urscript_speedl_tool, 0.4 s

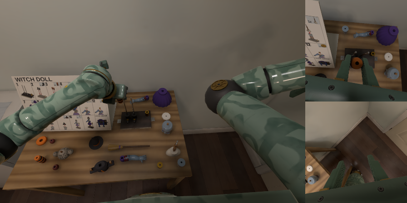R 458 306 257, 16 94 29, 89 -1 -46, 52. L -143 434 368, 6 86 50, 99 -1 -11, 25. Base. Head -3 52. Camera 680, 0 79 61, 100 0 0

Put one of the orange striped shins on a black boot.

speedl(in_tool([0.000, 0.000, 0.000, 0.00, 0.00, 0.00]), a=5) # right
rq_move(134) # right
speedl(in_tool([0.050, -0.001, 0.049, -0.07, -0.03, -0.04]), a=5) # left
rq_move(255) # left
set_base([0.000, 0.000, 0.000])
set_head([0.00, 0.00])
